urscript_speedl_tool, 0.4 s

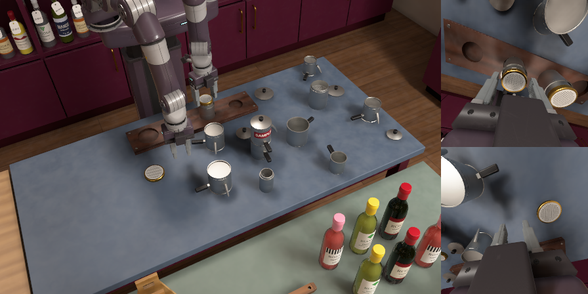R -184 1061 986, 0 100 0, -96 0 -27, 35. L -110 1050 1244, 0 100 -1, -81 -1 -58, 65. Base. Camera 1972, -4 73 69, 100 5 0

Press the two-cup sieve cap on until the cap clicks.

speedl(in_tool([0.000, 0.000, 0.000, 0.00, 0.00, 0.00]), a=5) # right
rq_move(160) # right
speedl(in_tool([0.000, -0.002, -0.022, 0.00, 0.00, 0.00]), a=5) # left
rq_move(78) # left
set_base([0.000, 0.000, 0.000])
